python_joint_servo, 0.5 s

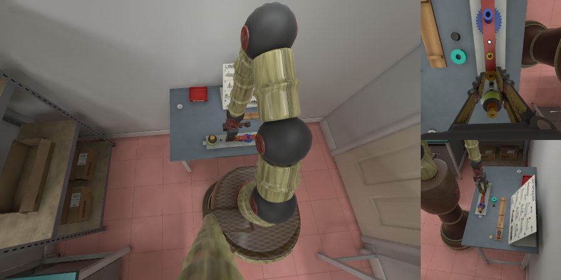R joints -9 35 19 126 -55 0 -29, 412 61 79, 1 0 -100, -100 -5 -1, 25. Torso joints 356. Camera 34 191 1021, 36 -2 -93, -4 -100 0
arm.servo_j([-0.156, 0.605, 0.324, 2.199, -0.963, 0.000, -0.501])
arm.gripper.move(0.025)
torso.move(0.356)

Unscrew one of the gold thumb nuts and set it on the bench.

arm.servo_j([-0.164, 0.726, 0.021, 2.373, -0.868, 0.008, -0.586])
arm.gripper.move(0.016)
